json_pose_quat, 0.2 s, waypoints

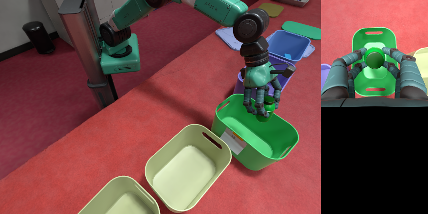R 535 -573 1022, 28 -49 -82, -87 -50 0, 32, tips 19 -24 146, 18 24 146, -18 23 146, -18 -23 146. Camera 172 -852 1447, 8 62 -78, 99 -14 -1
{"arm": {"position": [0.535, -0.573, 1.022], "rotation": [0.148, 0.826, -0.478, 0.258], "gripper": 0.032, "thumb": [0.019, -0.024, 0.146], "index": [0.018, 0.024, 0.146], "middle": [-0.018, 0.023, 0.146], "ring": [-0.018, -0.023, 0.146]}}

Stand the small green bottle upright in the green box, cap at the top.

{"arm": {"position": [0.536, -0.573, 1.000], "rotation": [0.139, 0.833, -0.477, 0.243], "gripper": 0.017, "thumb": [0.018, -0.019, 0.144], "index": [0.018, 0.017, 0.144], "middle": [-0.018, 0.017, 0.144], "ring": [-0.018, -0.017, 0.144]}}
